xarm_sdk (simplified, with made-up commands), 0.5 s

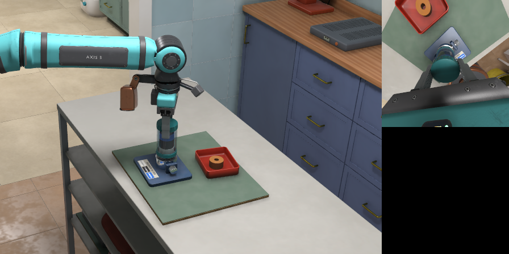R 742 16 145, 0 0 -100, -23 -97 0, 58. Camera 537 -1515 1024, 15 86 -49, 99 -15 4
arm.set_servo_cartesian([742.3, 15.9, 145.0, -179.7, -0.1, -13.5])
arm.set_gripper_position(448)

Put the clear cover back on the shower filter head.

arm.set_servo_cartesian([742.3, 16.0, 141.7, -179.8, -0.1, -65.9])
arm.set_gripper_position(400)
